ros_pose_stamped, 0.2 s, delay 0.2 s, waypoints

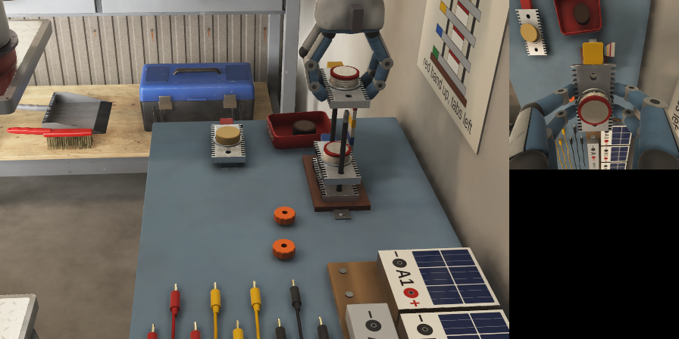R 829 -190 1021, 0 0 -100, 100 0 0, 49, tips 19 -32 146, 18 33 146, -18 33 146, -18 -32 146. Camera 630 -1082 1455, 7 84 -54, 100 -7 1
pose: {position: {x: 0.8287, y: -0.1900, z: 1.0206}, orientation: {x: 0.708, y: 0.706, z: 0.001, w: 0.002}}
gripper: {position: 0.0493}
thumb: {thumb_x: 0.0185, thumb_y: -0.0322, thumb_z: 0.1460}
index: {index_x: 0.0184, index_y: 0.0331, index_z: 0.1461}
middle: {middle_x: -0.0184, middle_y: 0.0331, middle_z: 0.1459}
ring: {ring_x: -0.0184, ring_y: -0.0323, ring_z: 0.1460}

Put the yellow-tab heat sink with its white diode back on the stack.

pose: {position: {x: 0.8277, y: -0.1893, z: 1.0123}, orientation: {x: 0.708, y: 0.706, z: 0.003, w: 0.005}}
gripper: {position: 0.0347}
thumb: {thumb_x: 0.0185, thumb_y: -0.0039, thumb_z: 0.1357}
index: {index_x: 0.0184, index_y: -0.0074, index_z: 0.1296}
middle: {middle_x: -0.0184, middle_y: -0.0076, middle_z: 0.1294}
ring: {ring_x: -0.0184, ring_y: 0.0073, ring_z: 0.1295}
